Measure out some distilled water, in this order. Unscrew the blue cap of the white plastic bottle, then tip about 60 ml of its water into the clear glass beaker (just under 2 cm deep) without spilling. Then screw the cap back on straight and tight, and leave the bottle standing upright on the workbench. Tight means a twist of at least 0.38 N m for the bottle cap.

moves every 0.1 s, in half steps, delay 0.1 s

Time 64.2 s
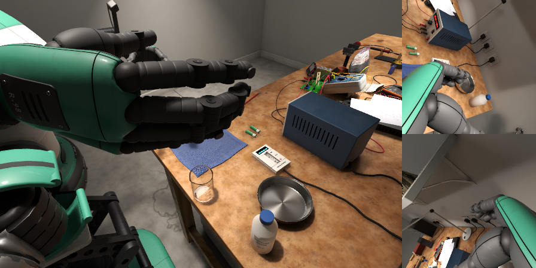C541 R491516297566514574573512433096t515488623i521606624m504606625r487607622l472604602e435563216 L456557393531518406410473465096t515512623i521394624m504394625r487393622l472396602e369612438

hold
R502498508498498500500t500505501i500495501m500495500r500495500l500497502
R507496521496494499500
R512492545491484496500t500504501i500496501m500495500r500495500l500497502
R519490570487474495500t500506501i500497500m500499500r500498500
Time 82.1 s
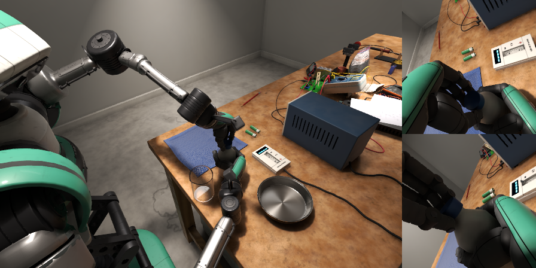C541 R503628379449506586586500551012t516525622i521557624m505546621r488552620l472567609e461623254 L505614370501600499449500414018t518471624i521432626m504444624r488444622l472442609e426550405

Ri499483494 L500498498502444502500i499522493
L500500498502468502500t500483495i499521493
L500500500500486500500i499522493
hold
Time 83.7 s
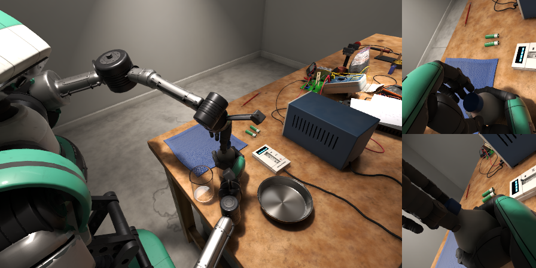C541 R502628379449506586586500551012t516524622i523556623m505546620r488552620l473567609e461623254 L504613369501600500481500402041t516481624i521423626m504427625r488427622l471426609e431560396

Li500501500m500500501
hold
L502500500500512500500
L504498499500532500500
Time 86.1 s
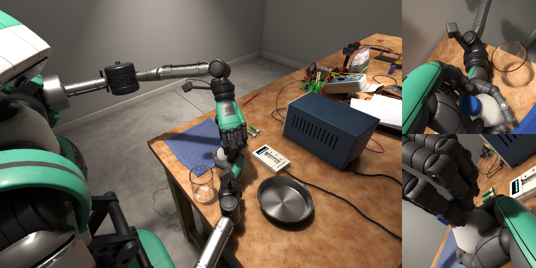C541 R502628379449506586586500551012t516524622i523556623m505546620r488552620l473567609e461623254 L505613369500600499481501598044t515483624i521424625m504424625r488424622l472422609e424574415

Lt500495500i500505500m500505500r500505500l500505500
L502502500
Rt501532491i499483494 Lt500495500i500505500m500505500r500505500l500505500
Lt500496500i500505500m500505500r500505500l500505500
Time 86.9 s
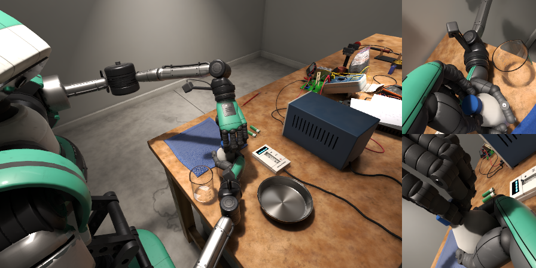C541 R502628379449506586586500551013t515523622i523556624m504545619r488552620l472567609e461623254 L505614369500600499481501598028t516477624i521434625m504434626r488434622l472432609e424574414

Li500501500m500506500r500505500l500505500
Lm500506500r500505500l500505500
Lt500495499i500503499m500501499r500506500l500505500
Lt500487498i499507498m500502498r500504500
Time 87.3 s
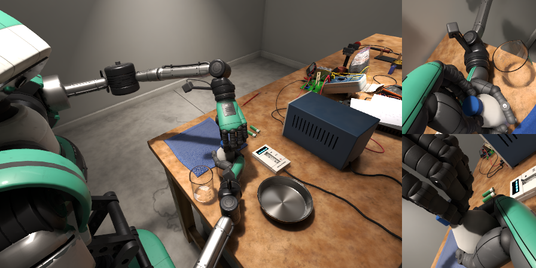C541 R502628379449506586586500551013t515523622i523556624m504545619r488552620l472567609e461623254 L505613369500600499481501598026t516479625i521435626m504440626r488441622l472439609e424574414

L500500500502490500500t501481495i499510497m500504497
L500500500500472500500t501484497
L500500500500446500500m500506498r500501500l501501500e470494549
Rt502534490m501494497 L498500502500422500500
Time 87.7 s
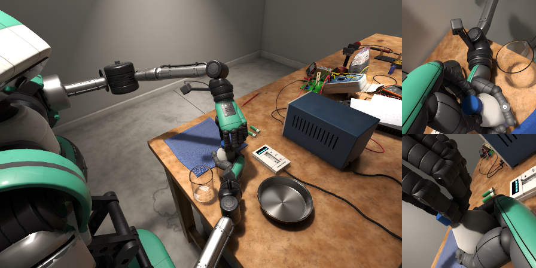C541 R502628379449506586586500551013t515523622i523556624m504545619r488552620l472567609e461623254 L505613369500600500469500595023t515476624i521436625m504439625r488444622l472442609e423574417

L498500500500406500500t502485496
Rm500496497 L498500500500400500500t502484496i500511497
Ri496484493m499499499 L500500500500400500500t502482495i500512497m500507497e480446523
Rm499497498 L500500500500400498500t503480495i499513497m501508497
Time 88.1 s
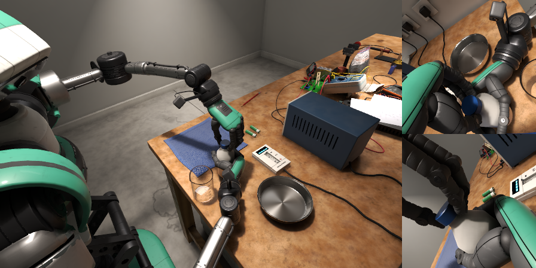C541 R502628379449506586586500551013t516523622i523556624m504545619r488552620l473567609e461623254 L505613369500600500419500558023t514475624i521436625m504439626r488444622l473442609e415570427

Ri498484494m501495497 L500500498500400498500t504479494i499513496
Ri501486496 L500500498500400500500i499514495
L500500498500400500500t505480494m500509496e533464452
Ri499484494m501494497 L500498498502398500500
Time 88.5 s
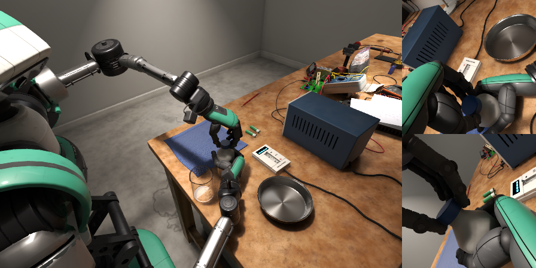C541 R502628379449506586586499551013t515523622i521556624m504545619r488552620l472567609e461623254 L505613369500600499400500494022t513475624i521437626m504438626r488444622l473442609e415560426

L500498498502398500500
Ri498483493m500496498r501496499 L500498498502398502500
Ri499484494m499498499 L502496498502398502500e547528416
Rm500497498r501495498 L499496496502398502500
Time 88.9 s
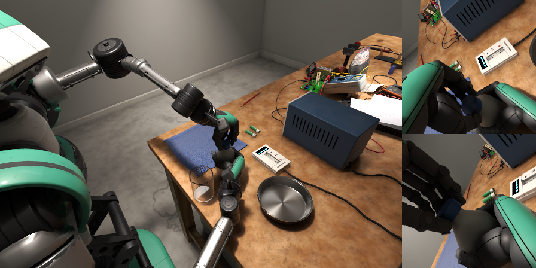C541 R502628379449506586586499551012t515523622i520555623m504545619r488552620l472567609e460623254 L505613369500600500427500432022t514474624i521436626m504438626r488444622l473442609e423557414

Ri500485495m501494496 L499498496500410500500
L499498496500428500500
Rm500497498 L498498498500452502500
Ri499484494m499499500l501497499
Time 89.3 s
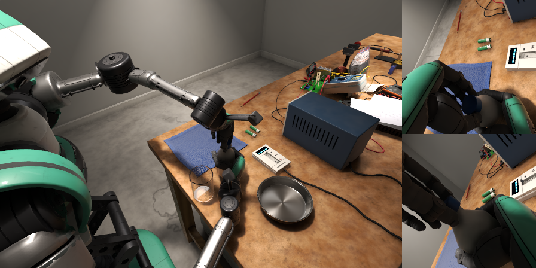C541 R502628379449506586586500551012t516523622i521556624m506545619r488552620l472567609e461623254 L506613369501600499475500403022t515474624i521436626m504438626r488444622l473442609e430562399

hold
Rm500497498r500496498 L499500496
Rt501533490m500495497l500498500
hold
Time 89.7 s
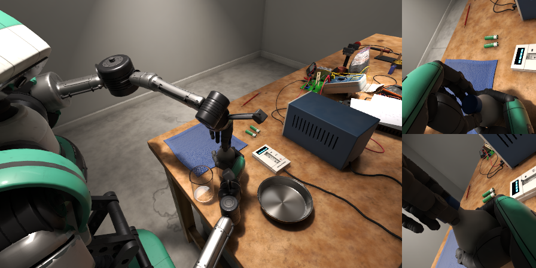C541 R502628379449506586586500551012t516523622i520556624m505545619r488552620l472566608e461623254 L505613369500600500480500402022t515474624i521436626m504439626r488444622l473442609e431563395

L499492496
L500482498
L502462500
L506446507
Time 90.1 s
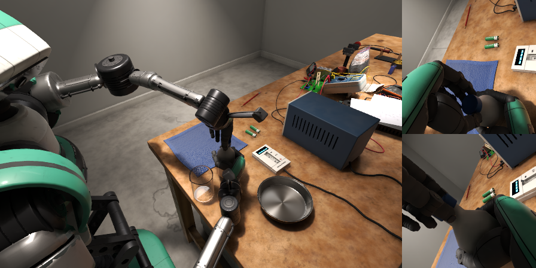C541 R502628379449506586586500551012t515523622i520556624m505545619r488552620l472567609e461623254 L505611369500600500480500402022t516474624i521436626m504439626r488444622l473442609e431562395

L517440531500498500500t502483496i499514496m501507497
L529446557t502487497i499512497m501506498
L539464577
L542482581t501485497
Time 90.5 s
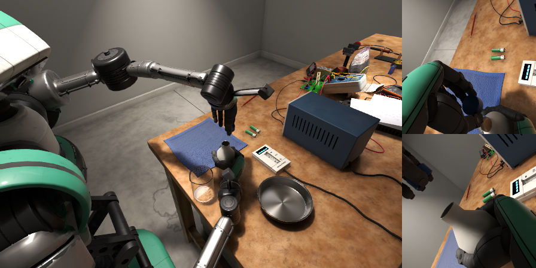C541 R502628379449506586586500551012t515523622i520556624m505545619r488552620l472567609e461623254 L509600377500600500481500402023t517476624i521436626m504440625r488445622l473442609e431558395

L533494567t501484496
L522498544t501481495i499512496
L511502520t501479494i499513495m500506497
L506502507t500485497i499510497m500505498
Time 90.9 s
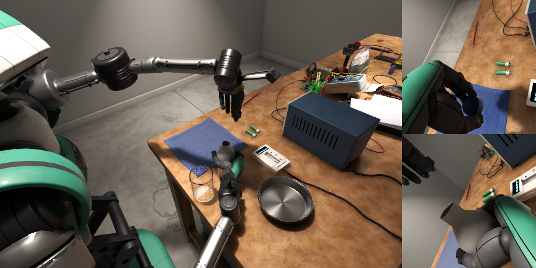C541 R502628379449506586586500551012t515523622i520556624m505545619r488552620l472567609e461623254 L515599388500600500481500402023t516476624i521437626m504440626r488444622l473442609e431558395

hold
hold
Lt501484496
R500498500
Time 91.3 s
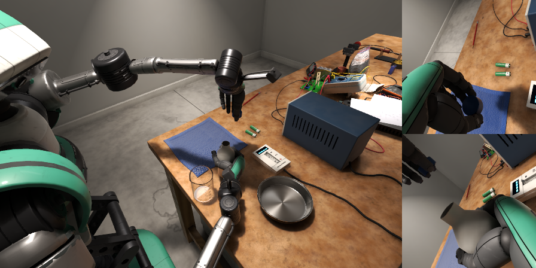C541 R502628379449506586586500551012t515523622i520556624m505545619r488552620l472567609e461623254 L516599389500600500481500402023t516476625i520437626m504440626r488445622l473442609e431558394

R500488500
R503468495500500498500t502533490r501497499
R506446490499500494500e529460475
R510436481495498485500 Le496492501
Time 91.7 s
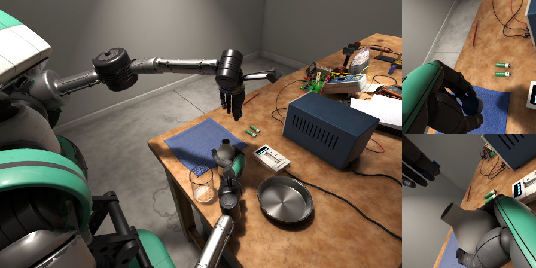C541 R502624378449507586586499551012t515523622i520556624m505545619r488552620l472567609e462621253 L516599389500600500481500402023t516476625i520436626m504440626r488445622l473442609e431558394

R511440473490498473500
R515450464488498462500
R516464460489496457500
R517476455489496457500 Lt500485497
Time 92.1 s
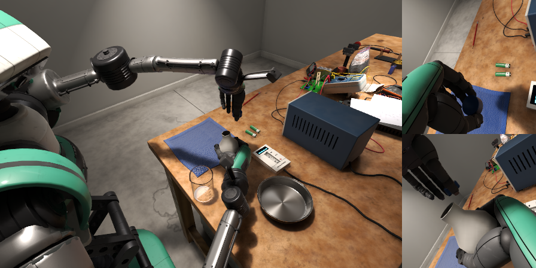C541 R505614373451522584584486553012t515523622i520556624m505545619r488552620l472567609e468610246 L516599389500600500481500402023t516476625i520436626m504440626r488445622l473442609e430557394

R516486452487496458500
R514494450487498458500
R512502452487498458500
R506512454487496458500
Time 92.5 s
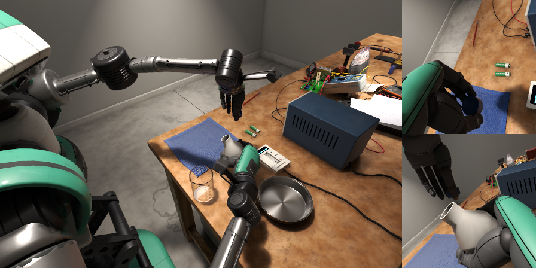C541 R508612363459543581576467556012t515523622i520556624m505545619r488552620l472567609e466604240 L516599389500600500481500402023t515476625i520437626m504440626r488445622l473442609e430557394

R503516456487496458500
R498522462487496458500
R491524469487496458500
R483526477487496460500e475496481
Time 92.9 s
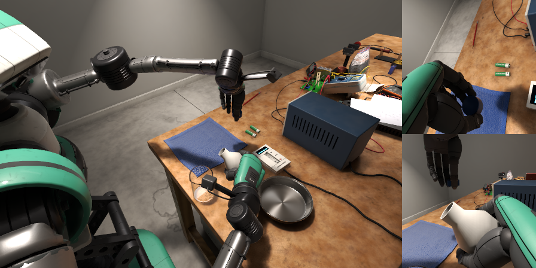C541 R509617355473560575562452561012t515523622i520556624m505545619r488552620l472567609e461603235 L516599389500600500481500402023t515476625i520437626m504440626r488445622l473442609e430557394

R477526487489498459500e478494482 L498498500
R476522493490498465500
R479516498493498475500
R486508501495498487500t503533490r500497499l502497500
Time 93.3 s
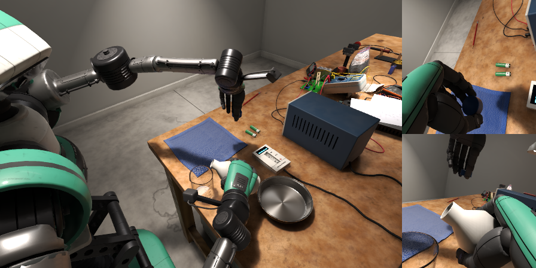C541 R506622352489571570548442566012t515523622i520556624m505545619r488552620l472567609e457602231 L516599389500600500481500402023t515476625i520437626m504440626r488445622l473442609e430557394

hold
hold
hold
R498498498497498484500
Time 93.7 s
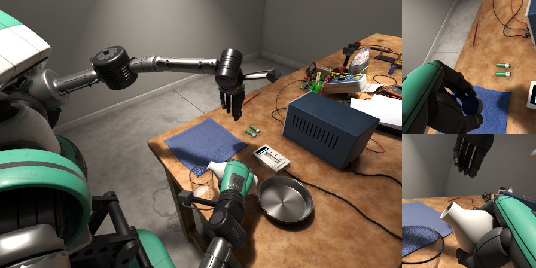C541 R505623352491572569545441567012t515523622i520556624m505545619r488552620l472567609e456601231 L516599389500600500481500402023t515476625i520437626m504440626r488445622l473442609e430557394

R495498497491498469500
R493496497490498461500
R497498497490498463500
R500496498490500463500t504540485i499477490m500495500r500498499l500498500
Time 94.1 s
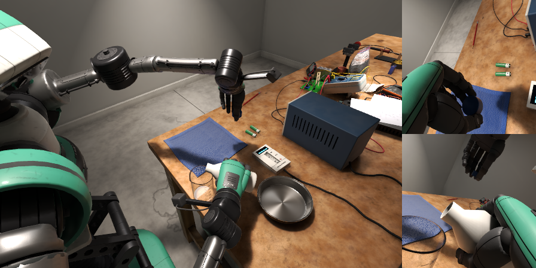C541 R504623351505576565532437571012t515523622i520556624m505545619r488552620l472566609e456599229 L516599389500600500481500402023t515476625i520437626m504440626r488445622l473442609e430557394

R502494500490500465500e516456490
R500494500493500479500 Lt500485496m500504498
hold
R500498500500500498500
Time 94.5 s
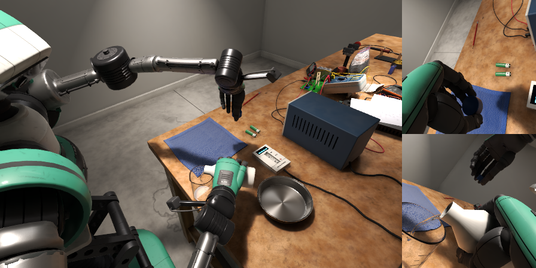C541 R505622351519577561521436574011t515525622i521555623m505546622r488552620l472567609e458593228 L516599389500600500481500402023t515476625i520437626m504439626r488445622l473442609e430557394

hold
hold
hold
hold
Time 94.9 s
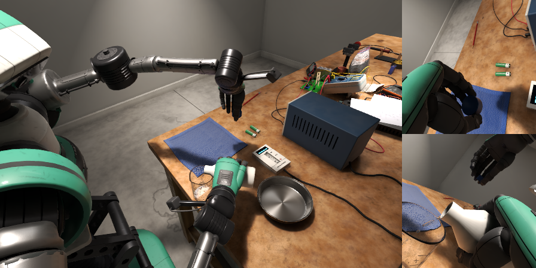C541 R505622351519577561520436574011t515525622i521555623m505546622r488552620l472567609e458593228 L516599389500600500481500402023t514476624i520437626m504439626r488445622l473442609e430557394

hold
hold
hold
hold
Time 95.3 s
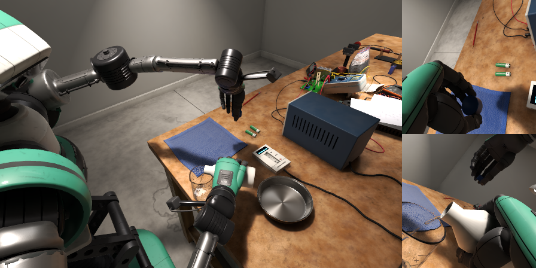C541 R505622351519577561520436574011t515525622i521555623m505546622r488552620l472567609e458593228 L516599389500600500481500402023t514476624i520437626m504439626r488445622l473442609e430557394

hold
hold
hold
hold
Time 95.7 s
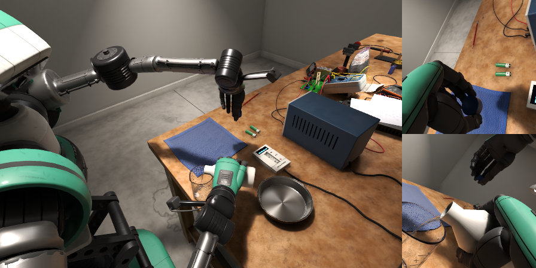C541 R505622351519577561520436574011t515525622i521555623m505546622r488552620l472567609e458593228 L516599389500600500481500402023t514476624i520437626m504439626r488445622l473442609e430557394

Li500511496
hold
hold
hold
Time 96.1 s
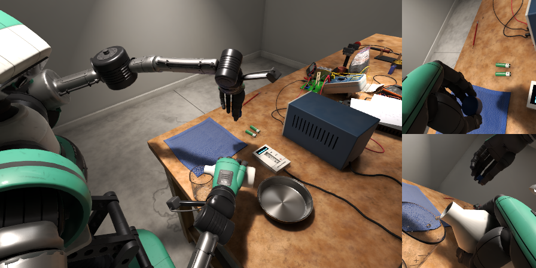C541 R505622351519577561520436574011t515525622i521555623m505546622r488552620l472567609e458593228 L516599389500600500481500402023t514476624i521437625m504439625r488445622l473442609e430557394

hold
hold
hold
Lt503484496
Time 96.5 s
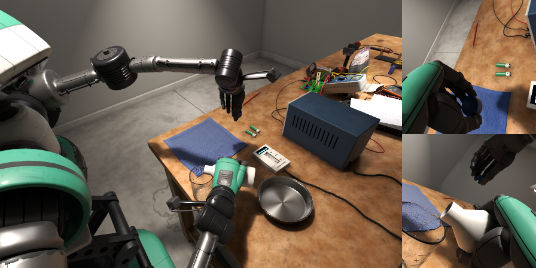C541 R505622351519577561520436574011t515525622i521555623m505546622r488552620l472567609e458593228 L516599389500600500481500402023t514476624i521437625m504439625r488445622l473442609e430557394

hold
hold
hold
hold
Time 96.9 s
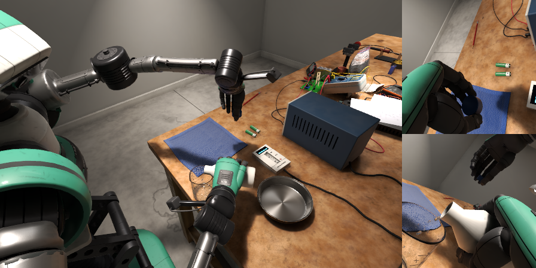C541 R505622351519577561520436574011t515525622i521555623m505546622r488552620l472567609e458593228 L516599389500600500481500402023t515476624i521437625m504439625r488445622l473442609e430557394

hold
hold
hold
hold
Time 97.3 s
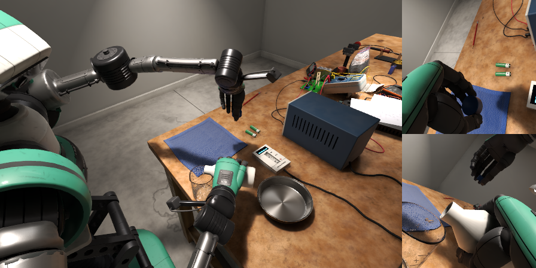C541 R505622351519577561520436574011t515525622i521555623m505546622r488552620l472567609e458593228 L516599389500600500481500402023t515476624i521437625m504439625r488445622l473442609e430557394

hold
hold
hold
hold
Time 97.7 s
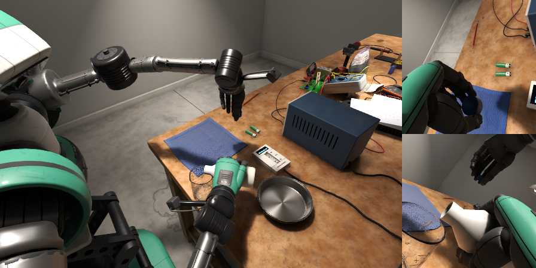C541 R505622351519577561520436574011t515525622i521555623m505546622r488552620l472567609e458593228 L516599389500600500481500402023t515476624i521437625m504439625r488445622l473442609e430557394

hold
hold
hold
hold
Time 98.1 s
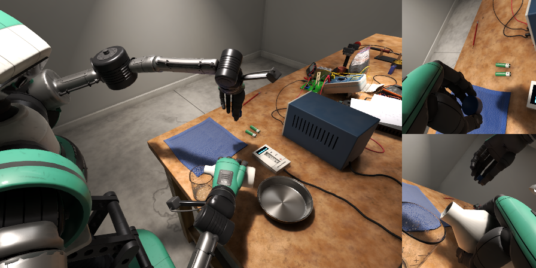C541 R505622351519577561520436574011t515525622i521555623m505546622r488552620l472567609e458593228 L516599389500600500481500402023t515476624i521437625m504439625r488445622l473442609e430557394

hold
hold
hold
hold
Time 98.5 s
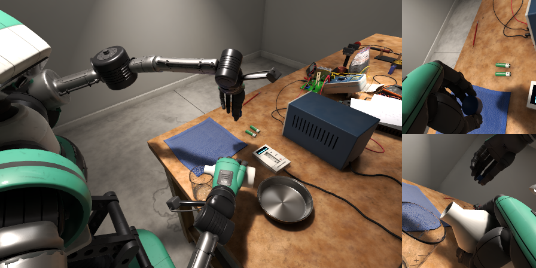C541 R505622351519577561520436574011t515525622i521555623m505546622r488552620l472567609e458593228 L516599389500600500481500402023t515476624i521437625m504439625r488445622l473442609e430557394

hold
hold
hold
hold
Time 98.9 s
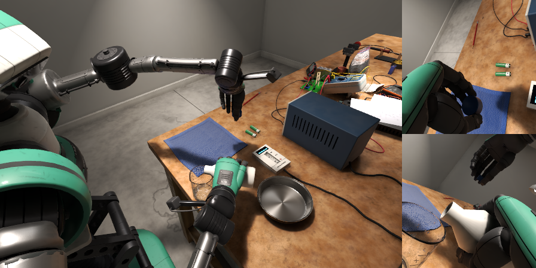C541 R505622351519577561520436574011t515525622i521555623m505546622r488552620l472567609e458593228 L516599389500600500481500402023t515476624i521437625m504439625r488445622l473442609e430557394

hold
hold
hold
hold
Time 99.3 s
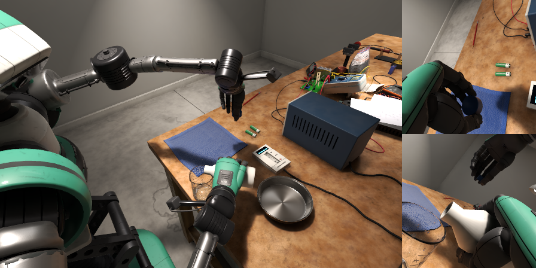C541 R505622351519577561520436574011t515525622i521555623m505546622r488552620l472567609e458593228 L516599389500600500481500402023t515476624i521437625m504439625r488445622l473442609e430557394

hold
hold
hold
hold
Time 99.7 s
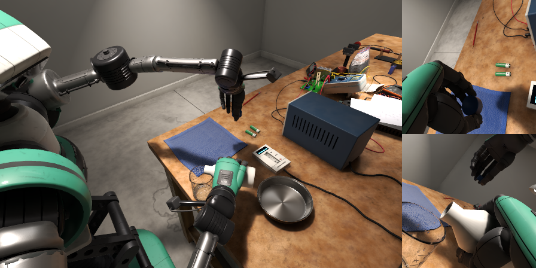C541 R505622351519577561520436574011t515525622i521555623m505546622r488552620l472567609e458593228 L516599389500600500481500402023t515476624i521437625m504439625r488445622l473442609e430557394

hold
hold
hold
hold
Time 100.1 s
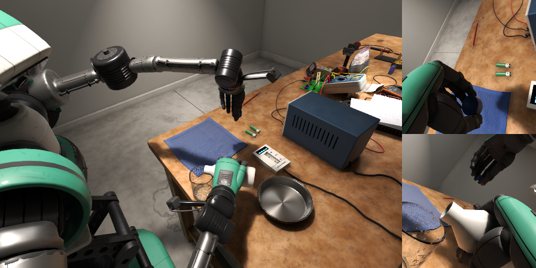C541 R505622351519577561520436574011t515525622i521555623m505546622r488552620l472567609e458593228 L516599389500600500481500402023t515476624i521437625m504439625r488445622l473442609e430557394

hold
hold
hold
hold
